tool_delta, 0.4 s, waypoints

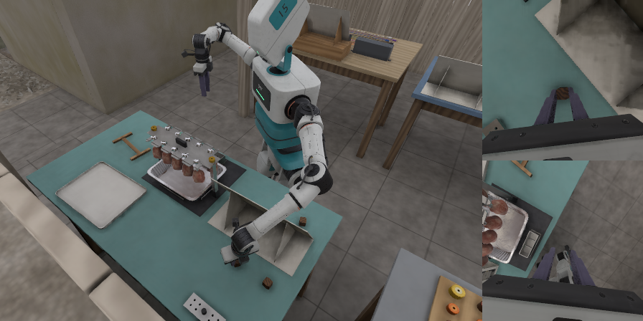R -188 790 1312, 0 100 0, 27 0 96, 39. L -23 1062 526, -9 97 22, 92 0 39, 29. Base. Camera 1091, 0 70 71, 100 1 0

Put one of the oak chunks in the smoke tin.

L503500490500500500471 B500500500
